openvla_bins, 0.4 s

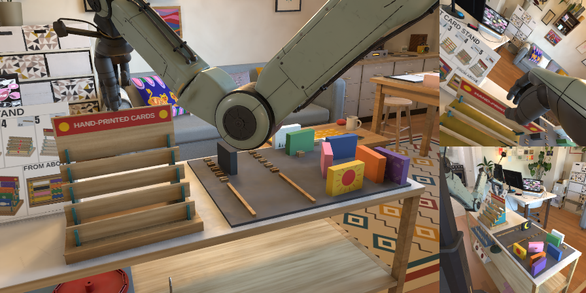R -254 -107 816, 3 92 38, -34 -35 87, 18, tips 19 37 148, 31 75 150, 8 75 150, -13 48 80. Base. Camera 469, -4 -94 -35

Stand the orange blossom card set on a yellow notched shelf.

128 121 126 128 128 128 41 128 128 128 128 129 128 128 127 128 128 128 128 128 128 128
